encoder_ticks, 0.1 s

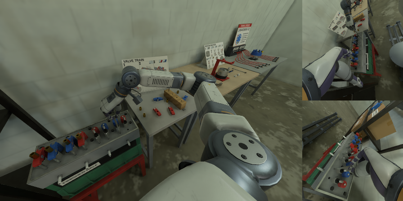R joints 82 55 -73 118 95 -63 -24, 478 -124 175, 18 -3 -98, 14 99 0, 0, tips 15 38 124, 16 56 125, 7 45 64, -10 43 57, -22 42 52. L joints 64 64 -20 113 113 -102 -17, 409 285 320, 1 0 -100, -34 94 -1, 96, tips 15 12 123, 21 -106 124, 4 -106 125, -13 -107 122, -28 -104 102. Torso joints 631. Base. Head -40 40. Camera 115 -54 552, 59 -49 -64, -64 -77 0
2982,2674,1212,3388,3130,1330,1775,0,15,38,124,16,56,125,7,45,64,-10,43,57,-22,42,52,2771,2773,1825,3328,3329,889,1849,96,15,12,123,21,-106,124,4,-106,125,-13,-107,122,-28,-104,102,631,0,0,2048,1595,2505

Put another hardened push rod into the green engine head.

2918,2705,1181,3456,2970,1421,1797,0,16,45,122,17,49,123,7,45,64,-10,43,57,-22,42,52,2772,2773,1825,3328,3329,889,1850,96,15,12,123,21,-106,124,4,-106,125,-13,-107,122,-28,-104,102,631,0,0,2048,1595,2505
